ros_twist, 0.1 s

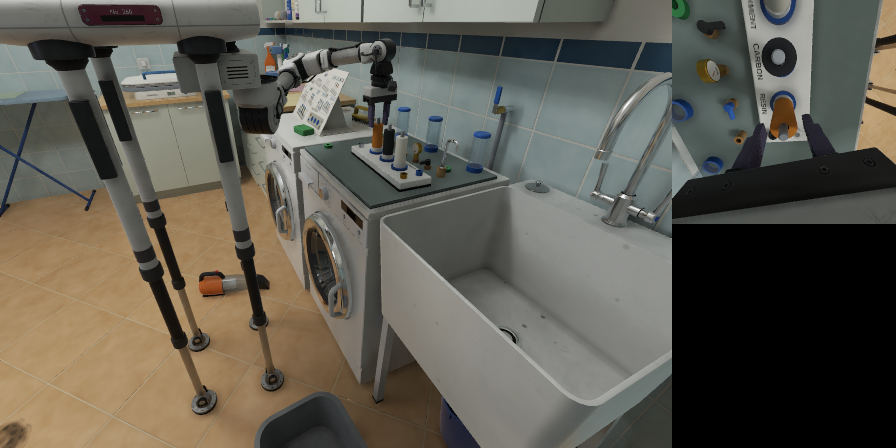R 648 -12 1003, 0 0 -100, -99 -16 0, 50. Base. Camera 78 -1023 1307, 31 78 -53, 93 -38 -1

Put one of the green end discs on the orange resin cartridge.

twist: {linear: {x: -0.005, y: 0.011, z: 0.078}, angular: {x: 0.00, y: 0.00, z: 0.00}}
gripper: {position: 0.050}
cmd_vel: {linear: {x: 0.000, y: 0.000}, angular: {z: 0.00}}
